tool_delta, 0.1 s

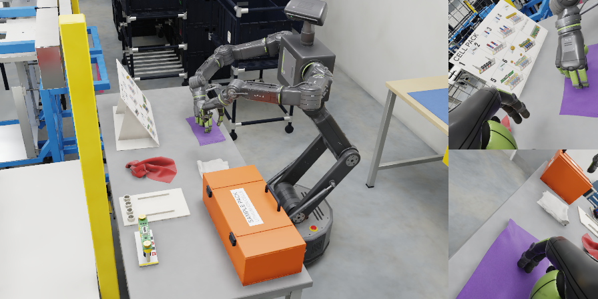R -50 1241 2061, 0 100 -3, 29 -3 -96, 46, tips 15 16 124, 23 77 125, 7 77 125, -10 40 66, -21 39 59. L -16 1079 1848, -3 100 2, 87 4 -50, 45, tips 15 -17 125, 24 -77 126, 7 -77 126, -10 -40 66, -22 -39 59. Base. Camera 1257, 2 55 83, 100 -3 0

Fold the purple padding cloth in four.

R501500505499500500476t501519497i499491499m499491497r500500497l500500497 L500500500500500500501t500500500i500500500m500500500r500500500l500500500 B500500500
